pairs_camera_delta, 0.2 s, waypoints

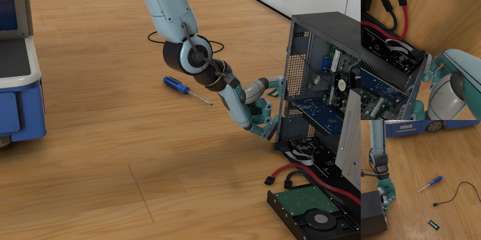R 225 -32 1091, 94 -8 33, -8 89 46, 27, tips 19 25 128, 19 86 130, 7 52 84, -12 49 75, -26 47 67. Camera 573, 3 -88 -47

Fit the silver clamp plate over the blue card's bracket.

position x=+1 y=+0 z=+0 rotation rx=+0.0 ry=+0.0 rz=+0.0 grip=+6 thumb thumb_x=+0 thumb_y=-5 thumb_z=+0 index index_x=+0 index_y=+2 index_z=+0 middle middle_x=+0 middle_y=+0 middle_z=+4 ring ring_x=+0 ring_y=+0 ring_z=+2 little little_x=+1 little_y=+0 little_z=+2
